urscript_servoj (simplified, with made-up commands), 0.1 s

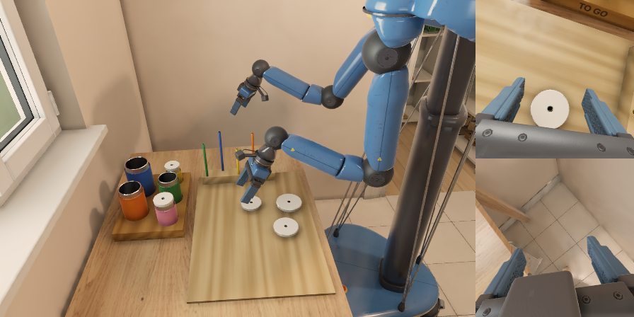R joints 0 21 93 0 -85 8, 659 -215 885, 49 0 -87, -12 -99 -6, 94. L joints 4 -11 122 -13 -83 -156, 452 293 833, 44 25 -86, 50 -87 0, 86. Torso joints 644. Base. Camera 95 1162 1587, 33 -77 -55, -93 -36 -5
right: servoj([-0.0018, 0.3700, 1.6216, -0.0031, -1.4818, 0.1357])
right: rq_move(0)
left: servoj([0.0749, -0.1968, 2.1365, -0.2244, -1.4528, -2.7215])
left: rq_move(23)
set_torso([0.644])
set_base([0.000, 0.000, 0.0000])

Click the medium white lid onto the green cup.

right: servoj([-0.0020, 0.3703, 1.6204, -0.0033, -1.4811, 0.1358])
left: servoj([0.0442, -0.2520, 2.1542, -0.2277, -1.4172, -2.7089])
set_base([0.000, 0.000, -0.0001])
